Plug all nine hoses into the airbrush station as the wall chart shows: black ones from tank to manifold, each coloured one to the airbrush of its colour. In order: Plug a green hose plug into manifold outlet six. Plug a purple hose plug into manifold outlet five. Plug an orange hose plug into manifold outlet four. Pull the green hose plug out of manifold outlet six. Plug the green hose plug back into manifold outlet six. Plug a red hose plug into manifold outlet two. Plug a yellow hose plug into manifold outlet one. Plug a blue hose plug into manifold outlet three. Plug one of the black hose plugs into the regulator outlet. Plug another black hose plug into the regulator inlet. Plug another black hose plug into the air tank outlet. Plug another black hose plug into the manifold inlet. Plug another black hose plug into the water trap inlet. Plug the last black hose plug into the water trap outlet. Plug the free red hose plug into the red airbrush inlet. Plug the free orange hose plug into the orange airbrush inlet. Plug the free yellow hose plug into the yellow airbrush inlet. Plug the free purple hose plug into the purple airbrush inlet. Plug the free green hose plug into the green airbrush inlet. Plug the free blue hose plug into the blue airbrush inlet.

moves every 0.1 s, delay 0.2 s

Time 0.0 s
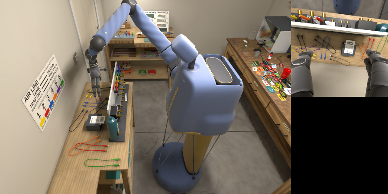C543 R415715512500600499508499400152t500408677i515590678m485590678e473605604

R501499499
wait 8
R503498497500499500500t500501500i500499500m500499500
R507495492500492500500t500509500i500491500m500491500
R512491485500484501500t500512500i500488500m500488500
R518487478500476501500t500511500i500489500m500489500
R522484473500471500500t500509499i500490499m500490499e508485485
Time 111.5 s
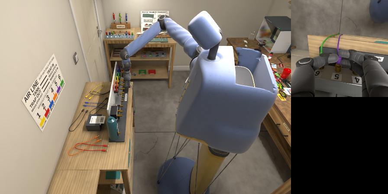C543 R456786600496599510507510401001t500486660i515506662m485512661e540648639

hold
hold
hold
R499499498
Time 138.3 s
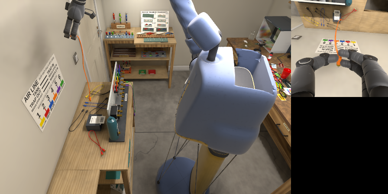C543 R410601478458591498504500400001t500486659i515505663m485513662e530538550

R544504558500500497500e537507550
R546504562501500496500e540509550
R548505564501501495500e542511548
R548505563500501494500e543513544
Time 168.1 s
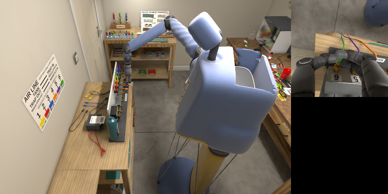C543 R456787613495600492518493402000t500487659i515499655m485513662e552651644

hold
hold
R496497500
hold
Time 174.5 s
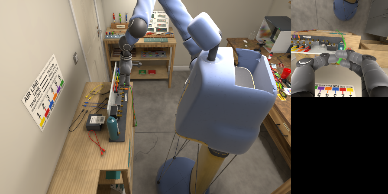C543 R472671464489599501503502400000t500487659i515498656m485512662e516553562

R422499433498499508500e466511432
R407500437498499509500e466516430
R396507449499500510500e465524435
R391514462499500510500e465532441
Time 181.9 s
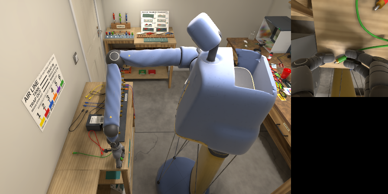C543 R459802412509600500497500600024t500476659i515523661m485522660e457650498

hold
hold
R501488500e500503508
R502478499500502500500e499504517
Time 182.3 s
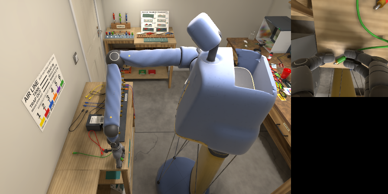C543 R459802412509600500497500600023t500476659i515521660m485522660e457651498

R502478499500510500500i500501500e499506519
R504485499500519500500
R504487498500528500500
R505487497500534500500
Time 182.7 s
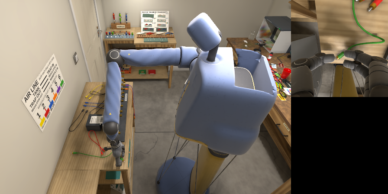C543 R459796412509600500500500600022t500476659i515521660m485522660e456652503

R506485496501536500500
R506486496501536500500
R507489495501531501500
R507494495500525501500
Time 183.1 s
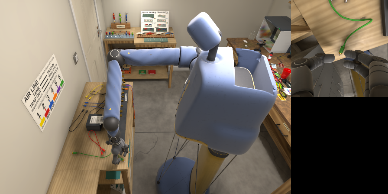C543 R461790411508600496547500588023t500476659i515522660m485522660e456656511

R506503496500515500500
R503511498
R502509498500501500500
hold
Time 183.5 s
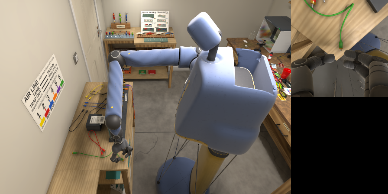C543 R463788410505600493576501565023t500476659i515522660m485522660e456660514

hold
hold
hold
hold
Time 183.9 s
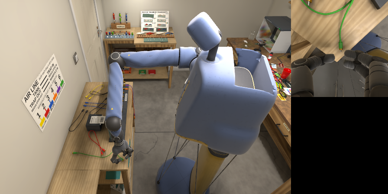C543 R464791409505600493576500564023t500476659i515522660m485522660e456662513

hold
hold
hold
R497505505500497500500t500502500i500499500m500499500
R493512510500494500500t500502499i500498499m500498499
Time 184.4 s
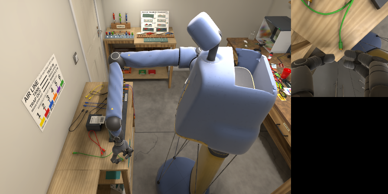C543 R464791409505600493576500565023t500476659i515522660m485522660e456662513

R492517512500493499500t500501500i500499500m500499500
R493518511500493499500t500501500e500505503
R495517508500494500500e501505504
R496514504e501509503
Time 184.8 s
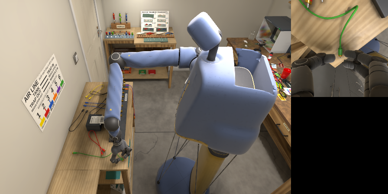C543 R461796413507600494571500570020t500478658i515521660m485520660e456664515

R499511502500499500500e501509502
R501510501e500507499
R500503500e500503499
hold
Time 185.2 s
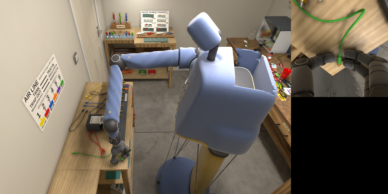C543 R459802415507600494568499574020t500478659i515521660m485521660e457667515

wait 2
Rt500504500i500497501m500496500
Ri500496501m500495500
Rt500504500
Rt500504500i500496501m500495500
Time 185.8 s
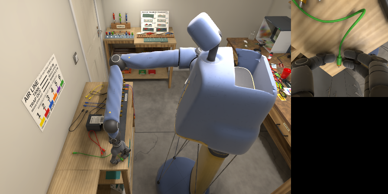C543 R459803415507600494568499573019t500479659i515520659m485520660e457667515

Ri500496501m500495500
Rt500503500i500496501m500495500
Rt500498500i500496501m500501500
Ri500496501
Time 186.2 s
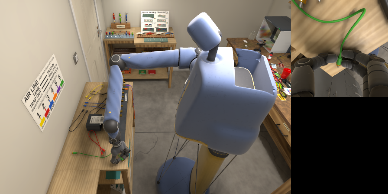C543 R459803415507600494568499573009t500484659i515515659m485515660e457667515

Ri500496501
Ri500496501
Ri500496501
Ri500496501
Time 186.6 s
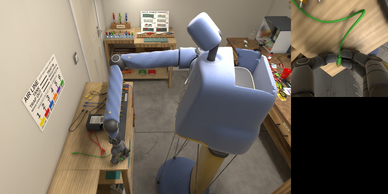C543 R459803415507600494568500573009t500482659i515511659m485515660e457667515

Ri500496501
Ri500495501
Rt500504498i500498499m500497498
Rt500511495i500494496m500491496
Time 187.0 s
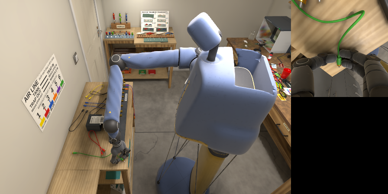C543 R459803415507600494568499573008t500481659i515508660m485516660e457667515

Rt500518490i500489493m500486493
Rt500519489i500487492m500485492
Ri500486492
hold
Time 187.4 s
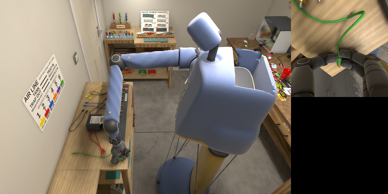C543 R459803415507600494568499573004t500484658i515507659m485514659e457667515

hold
R501497499m500486493
R501494499
R501490499t500516490i500486492m500487493
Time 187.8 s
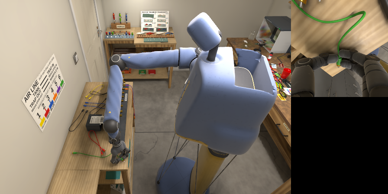C543 R459803415507600494568500574002t500485657i515507659m485513659e457667515

R501488499t500513493i500489494m500489495
R501485499t500512493m500490495
R501484499i500489494
R500489500t500513493m500489495
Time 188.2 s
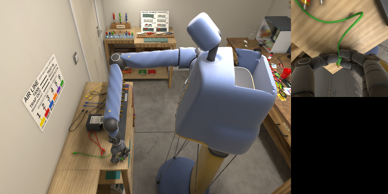C543 R459800415507600494568500574002t500485658i515507660m485513659e456665516

hold
hold
hold
R501487499
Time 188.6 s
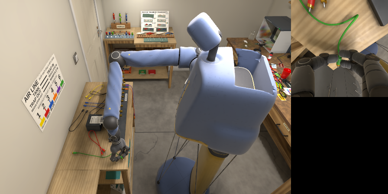C543 R459795415507600494568500574002t500485658i515507660m485513660e456662517

R500475499500502500500
R493463497500512500500t500514492i500487493m500488494
R484458495500524500500
R473455493500533500500
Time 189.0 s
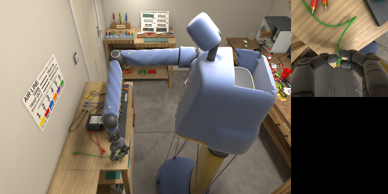C543 R459791415507600494569500573002t500486659i515507660m485513660e456659517

R463454493501538500500t500516490i500486492m500486493e500483505
R456456495501540500500t500518488i500484490m500485491e500483502
R453459496501540500500t500519488m500484491e501474496
R450462498501540500500i500484490e501470492
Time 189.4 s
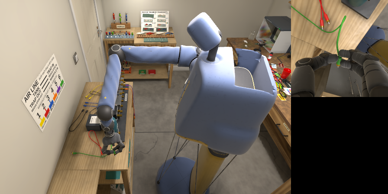C543 R450775413504600491590500543002t500485659i515507661m485512660e456653521

R450463499500540501500e501475489
R447461501500540501500e502469488
R449465502499539501500e502477488
R450463504499540502500e504471487
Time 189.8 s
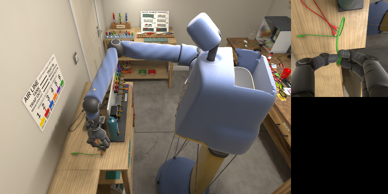C543 R427755411499600491598500478001t500486659i515506660m485512661e457641518

R452462507499541502500e504473486
R455457508500541502500e504475483
R460455508500541502500e505473481
R467453509500540503500e508464479
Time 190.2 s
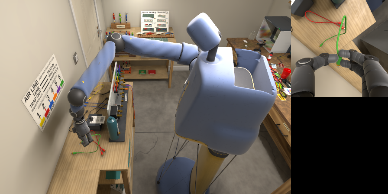C543 R405740412493599492569499428001t500486659i515506660m485512661e459629513

R473451509500538503500e512457477
R481449506500527502500e513459478
R486448504501515502500e512468483
R491451502501507502500e511473487
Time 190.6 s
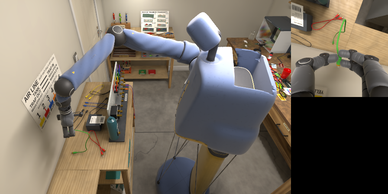C543 R390721416487599497518500402001t500486659i515506660m485512661e463614505

R495458500t500517488i500485491m500485491e514470487
R498468500500500501500t500514491i500488493m500488493e512474490
R500477500
R501482500
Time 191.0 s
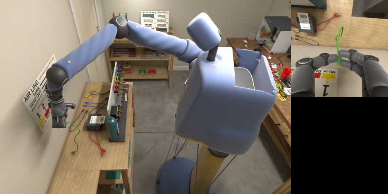C543 R385702417485599500503500400001t500486659i515506660m485512661e468599499

R501483500i500488493
R501484500
R502483500500500501500
R502481500
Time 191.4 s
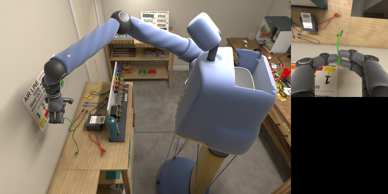C543 R385694417485599499504500400001t500486659i515506660m485512661e471593498

R502479500e505491495
R501473500e512480489
R501467500500500501500e515476488
R502468499t500515491i500487493m500487493e512482491
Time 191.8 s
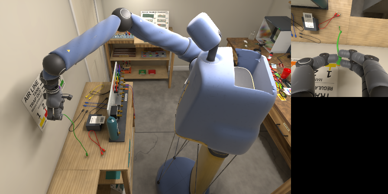C543 R385686417484599499504500400001t500486659i515506660m485512661e473589498

R502476499t500514491i500488493m500488493
R501487500
hold
hold
